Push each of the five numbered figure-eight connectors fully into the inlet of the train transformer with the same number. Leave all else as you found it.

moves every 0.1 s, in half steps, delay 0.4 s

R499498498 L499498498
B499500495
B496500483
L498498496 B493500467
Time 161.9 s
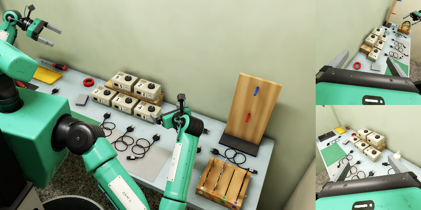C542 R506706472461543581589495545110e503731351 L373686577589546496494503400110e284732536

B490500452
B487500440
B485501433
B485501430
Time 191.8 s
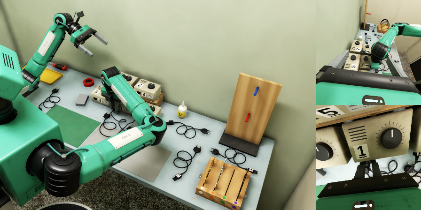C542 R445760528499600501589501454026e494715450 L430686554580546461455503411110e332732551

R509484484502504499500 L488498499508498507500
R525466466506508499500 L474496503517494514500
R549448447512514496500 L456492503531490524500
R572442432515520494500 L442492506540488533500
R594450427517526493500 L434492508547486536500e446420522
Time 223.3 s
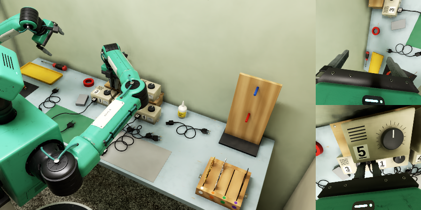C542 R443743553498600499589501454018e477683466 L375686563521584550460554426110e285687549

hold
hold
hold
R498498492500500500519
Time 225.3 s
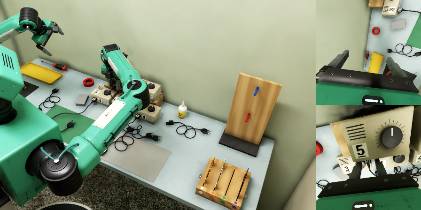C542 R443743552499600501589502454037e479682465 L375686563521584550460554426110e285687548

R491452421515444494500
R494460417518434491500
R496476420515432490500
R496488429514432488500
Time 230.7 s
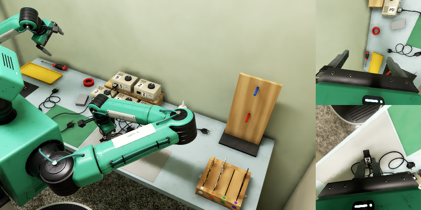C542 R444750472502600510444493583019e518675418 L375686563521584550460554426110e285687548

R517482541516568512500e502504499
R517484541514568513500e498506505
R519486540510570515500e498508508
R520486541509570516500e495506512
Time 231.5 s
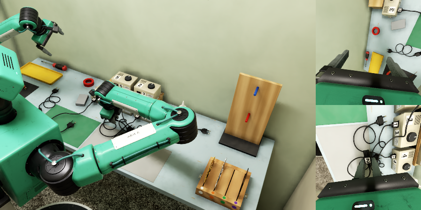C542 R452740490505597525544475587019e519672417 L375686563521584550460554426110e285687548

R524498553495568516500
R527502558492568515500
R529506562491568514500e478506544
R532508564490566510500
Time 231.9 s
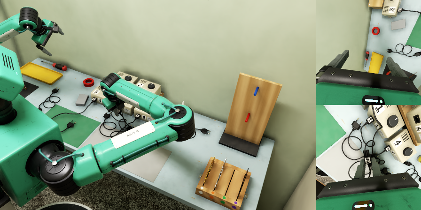C542 R456738500505597522583484553019e517673421 L375686563521584550460554426110e285687548

R531510563489558508500
R529512559489552508500
R530512556489550506500
R528510553490546503500
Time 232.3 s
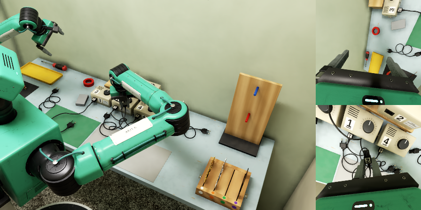C542 R461739511503599515599495512019e514676428 L375686563521584550460554426110e285687548

R519508540492534502500
R512504523496520500500
R505500509500510500500
hold
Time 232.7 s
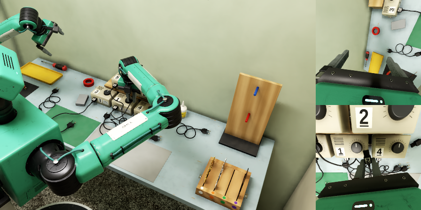C542 R469742526500600503595500468019e507678439 L375686563521584550460554426110e285687548

hold
hold
hold
R501498502501500502500
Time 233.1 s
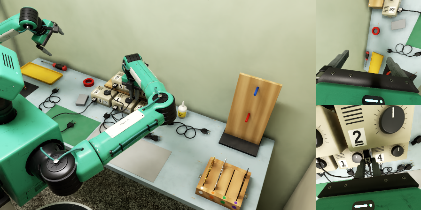C542 R471743531500600500589500455019e503680444 L375686563521584550460554426110e285687548

R504498507
R505498509502502504500
R505498509
R506498506
R506498506
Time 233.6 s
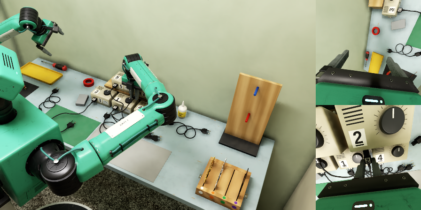C542 R471743531499600500589501455019e503680444 L375686563521584550460554426110e285687548

R506498508
R506498508
R507498510
R508498511
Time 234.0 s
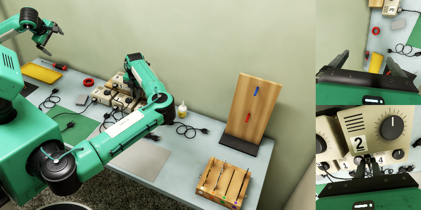C542 R472743534498600501589502454019e502680445 L375686563521584550460554426110e285687548

R508498511
R509498513
R510498515
R512498518
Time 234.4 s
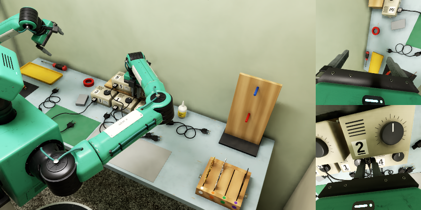C542 R473743535498600500589502454019e501681447 L375686563521584550460554426110e285687548

R510498515
R502500499502500499500
R502498499
hold
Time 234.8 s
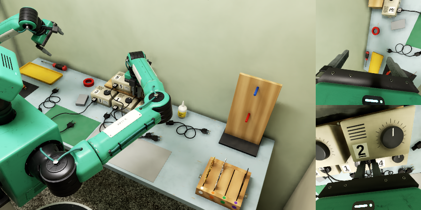C542 R474743537497600499589502454019e500681448 L375685563521584550460554426110e285687548

hold
hold
hold
R500498496504500498500
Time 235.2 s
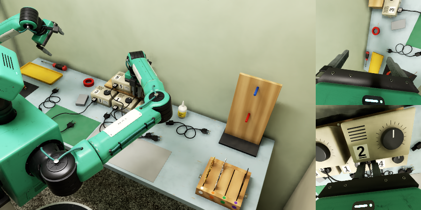C542 R474743537498600499589502454018e500681448 L375686563521584550460554426110e285687548

R498498492
hold
hold
hold
R500496496
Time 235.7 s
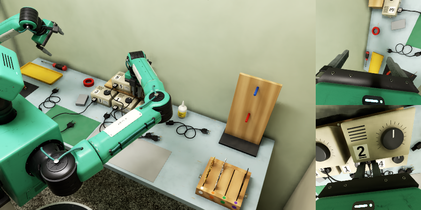C542 R474743537498600500589502454018e500681448 L375686563521584550460554426110e285687548

hold
hold
hold
R499496494502500499519
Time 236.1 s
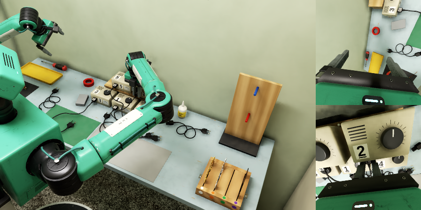C542 R474743537498600501589502454018e501681447 L375686563521584550460554426110e285687548

hold
R500498496
hold
hold
hold
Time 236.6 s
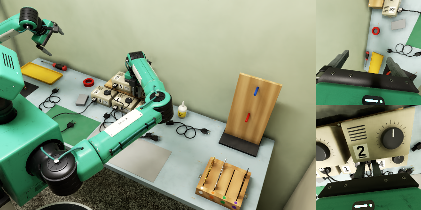C542 R474743537498600500589502454020e501681447 L375686563521584550460554426110e285687548

hold
hold
hold
hold
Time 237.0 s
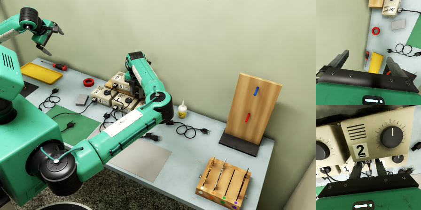C542 R474743537499600501589502454037e501681447 L375686563521584550460554426110e285687548

R500498500498500501500
hold
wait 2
R498484488
R492468477503500501503
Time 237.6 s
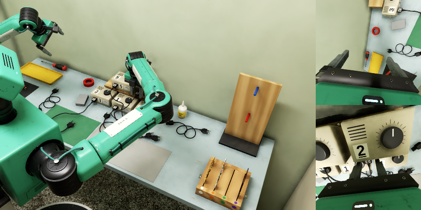C542 R474743537498600500589502454037e500681448 L375686563521584550460554426110e285687548

R485448463504500500500
R477440449508500498509
R470448436518500495500
R466466428526502493509
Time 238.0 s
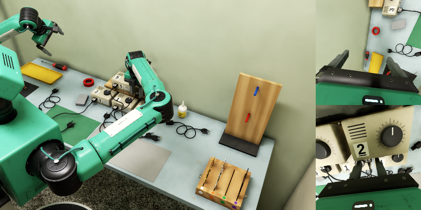C542 R473741536498600500589502454039e501681447 L375686563521584550460554426110e285687548

R462480421530502493500
R462486421530500493508
R464490424530500493500
R465490430528500492504
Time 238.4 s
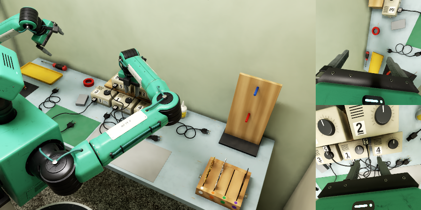C542 R468731525501599510589504455058e507674438 L375686563521584550460554426110e285687548

R473494446521500493500
R483496464514500497500
R492498481
hold
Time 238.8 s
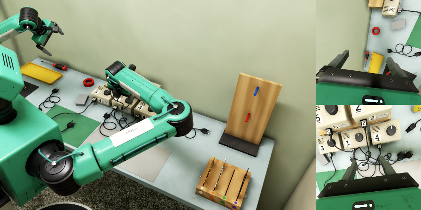C542 R460728509507594532589509455071e515670423 L375686563521584550460554426110e285687548

hold
hold
hold
hold
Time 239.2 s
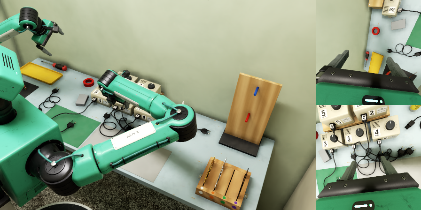C542 R457728503509591540589510456070e518670417 L375686563521584550460554426110e285687548

hold
hold
hold
hold
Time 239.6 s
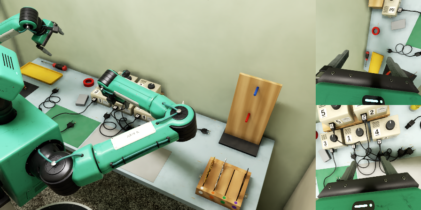C542 R457728503509591540589510456070e518670417 L375686563521584550460554426110e285687548

hold
hold
hold
hold
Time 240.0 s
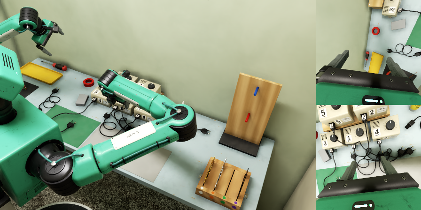C542 R457728503509591540589510456070e518670417 L375686563521584550460554426110e285687548

done
